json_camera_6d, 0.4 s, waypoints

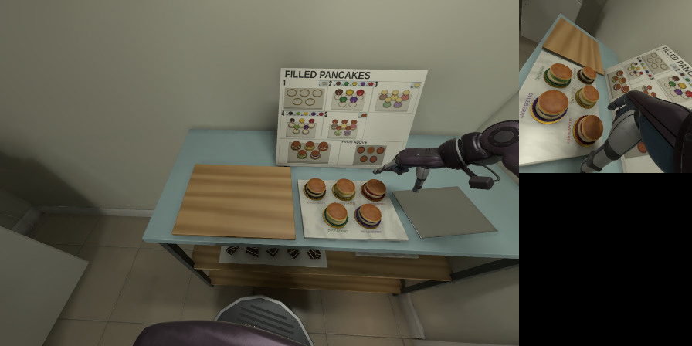R 360 18 510, -1 63 78, -81 -46 36, 61, tips 13 -11 103, 13 89 104, 5 36 62, -9 34 55, -18 33 50. Base. Camera 507, 0 -63 -77
{"arm": {"position": [0.360, 0.018, 0.510], "rotation": [-0.587, 0.626, -0.513, -0.809, -0.461, 0.364], "gripper": 0.061, "thumb": [0.013, -0.011, 0.103], "index": [0.013, 0.089, 0.104], "middle": [0.005, 0.036, 0.062], "ring": [-0.009, 0.034, 0.055], "little": [-0.018, 0.033, 0.050]}, "base": [0.000, 0.000, 0.000]}

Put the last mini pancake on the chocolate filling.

{"arm": {"position": [0.430, 0.016, 0.495], "rotation": [-0.651, 0.588, -0.480, -0.759, -0.509, 0.406], "gripper": 0.061, "thumb": [0.013, -0.011, 0.103], "index": [0.013, 0.089, 0.104], "middle": [0.005, 0.036, 0.062], "ring": [-0.009, 0.034, 0.054], "little": [-0.017, 0.033, 0.049]}, "base": [0.000, 0.000, 0.000]}
